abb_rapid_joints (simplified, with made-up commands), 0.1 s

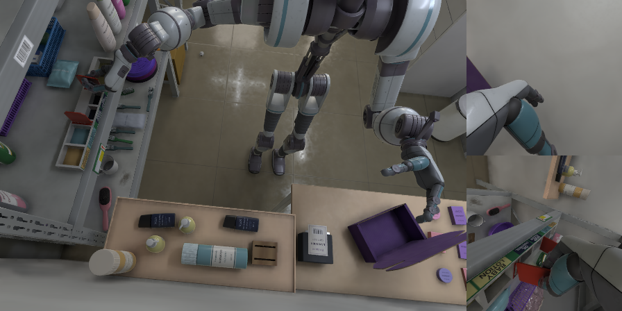R joints -39 28 71 131 25 -57 -55, 178 -843 217, -5 -96 -28, 98 1 -21, 0, tips 22 49 153, 30 67 154, 7 67 154. L joints 14 18 -4 143 13 -51 108, 571 137 376, 61 -78 15, -79 -61 4, 119, tips 21 13 152, 30 -130 154, 6 -130 154. Torso joints 569. Base. Camera 760 -348 1045, -37 4 -93, -5 100 6
T_ROB_R: MoveAbsJ [-39.4,27.7,70.6,131.2,24.7,-57.4,-54.6], v10, fine, tool0;
T_ROB_R: g_MoveTo 0.0;
T_ROB_R: Set_thumb [21.6,48.8,152.7];
T_ROB_R: Set_index [30.0,67.1,154.0];
T_ROB_R: Set_middle [6.9,67.1,154.0];
T_ROB_L: MoveAbsJ [14.0,17.8,-4.0,143.4,13.4,-51.4,108.1], v10, fine, tool0;
T_ROB_L: g_MoveTo 119.0;
T_ROB_L: Set_thumb [21.4,13.5,151.9];
T_ROB_L: Set_index [29.9,-129.6,153.6];
T_ROB_L: Set_middle [5.8,-130.1,154.5];
Set_torso [568.9];
Set_base [0.0,0.0,0.0];

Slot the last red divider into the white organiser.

T_ROB_R: MoveAbsJ [-39.1,27.8,70.2,131.2,24.3,-57.4,-54.5], v20, fine, tool0;
T_ROB_R: Set_thumb [23.4,72.9,142.7];
T_ROB_R: Set_index [29.1,51.2,147.1];
T_ROB_R: Set_middle [7.1,56.2,148.2];
Set_base [0.0,-0.2,0.0];
